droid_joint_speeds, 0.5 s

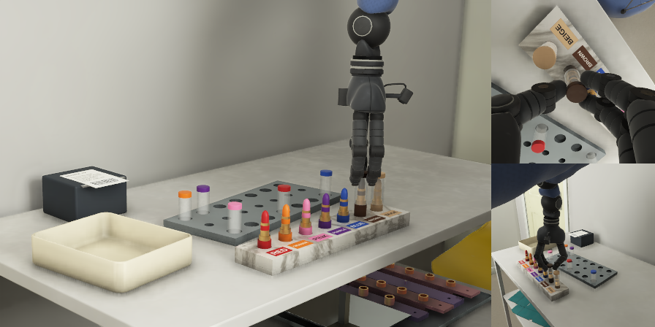R joints 122 33 -121 128 -60 15 62, 581 -102 108, -4 8 -100, -50 86 9, 14, tips 0 -19 176, 15 18 178, -15 18 178. Torso joints 571. Camera 67 1276 472, 47 -85 -24, -87 -49 2

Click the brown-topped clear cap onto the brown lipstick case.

[-0.05, -0.01, -0.01, 0.00, 0.01, -0.05, 0.00, 0.84, 0.000, -0.020, 0.002, 0.000, 0.017, 0.002, 0.000, 0.018, 0.002, 0.000]
